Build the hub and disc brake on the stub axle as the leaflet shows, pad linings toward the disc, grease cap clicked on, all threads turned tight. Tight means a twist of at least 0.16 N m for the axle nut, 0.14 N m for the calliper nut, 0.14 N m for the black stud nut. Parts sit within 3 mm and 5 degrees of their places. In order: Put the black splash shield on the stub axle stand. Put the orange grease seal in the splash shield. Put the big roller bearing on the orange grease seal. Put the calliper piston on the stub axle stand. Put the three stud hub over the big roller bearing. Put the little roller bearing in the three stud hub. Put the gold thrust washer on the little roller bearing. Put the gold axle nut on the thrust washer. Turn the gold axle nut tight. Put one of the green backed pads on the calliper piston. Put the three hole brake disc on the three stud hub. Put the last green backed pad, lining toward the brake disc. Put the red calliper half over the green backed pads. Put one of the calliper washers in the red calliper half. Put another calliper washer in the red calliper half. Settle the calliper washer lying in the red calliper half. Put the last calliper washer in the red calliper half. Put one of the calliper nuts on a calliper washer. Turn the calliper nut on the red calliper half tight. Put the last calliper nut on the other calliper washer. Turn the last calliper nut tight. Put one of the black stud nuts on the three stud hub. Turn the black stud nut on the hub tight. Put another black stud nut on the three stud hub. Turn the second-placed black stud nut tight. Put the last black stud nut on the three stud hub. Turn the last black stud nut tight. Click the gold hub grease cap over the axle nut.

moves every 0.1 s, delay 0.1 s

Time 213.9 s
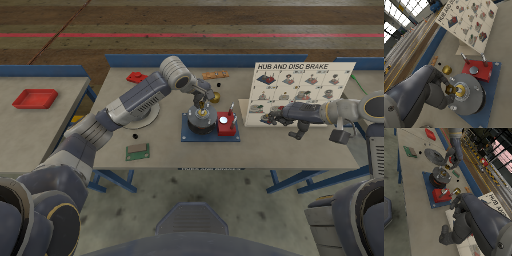C557 R575611320499600500429499570028t517517607i516577607m506543574r490541566l479540559e611602241 L507618356499600500437499422011t515471624i515435625m507455562r490458556l478459551e424594305 E500557

L501506498
hold
hold
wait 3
L498499499
hold
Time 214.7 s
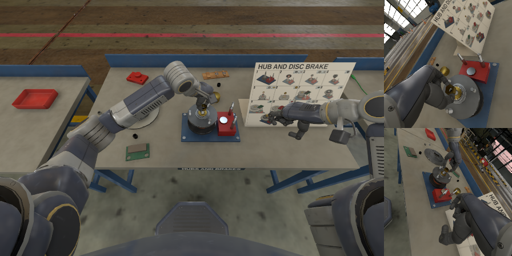C557 R575611320499600500429499570028t517517607i516577607m506543574r490541566l479540559e611602241 L510622355500600500436500423011t515471624i515435625m507455562r490458556l478459551e426596305 E500557

L498499499
hold
hold
L499499500501500499500
L498500500
L498505499
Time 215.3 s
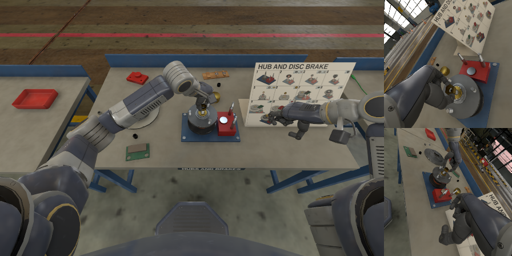C557 R575611320499600500429499570028t517517607i516577607m506543574r490541566l479540559e611602241 L510621356500600500436500423011t515471624i515435625m507455562r490458556l478459551e425596304 E500557

L499510498
L499512499
L499512500
L499508499
hold
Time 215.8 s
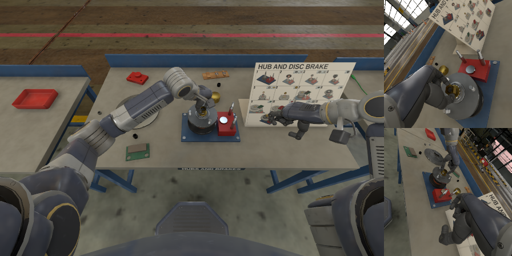C557 R575611320499600500429499570028t517517607i516577607m506543574r490541566l479540559e611602241 L510627356501600500436501423011t515471624i515435625m507455562r490458556l478459551e425599302 E500557

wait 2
L499500499t500492498i501508498
Lt500499500i500500501
L499499499t500501500i500498500
L498499500t500502500i500498500
L496501501
L493503503500500501500
L492502505
